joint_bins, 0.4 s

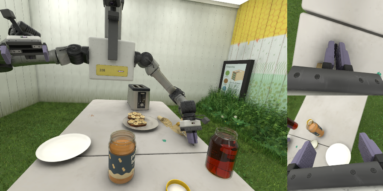R joints 41 73 -24 137 63 -62 -136, 464 -287 379, 77 37 -52, 34 -93 -15, 94. L joints 9 47 -17 104 -145 70 25, 500 399 23, 47 1 -88, 2 -100 -1, 8. Torso joints 303. Base. Camera 1007 -7 370, -95 25 -21, 24 97 7

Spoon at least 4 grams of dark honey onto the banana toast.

128 128 128 128 128 128 129 255 152 123 120 132 136 145 120 0 128 128 128 128
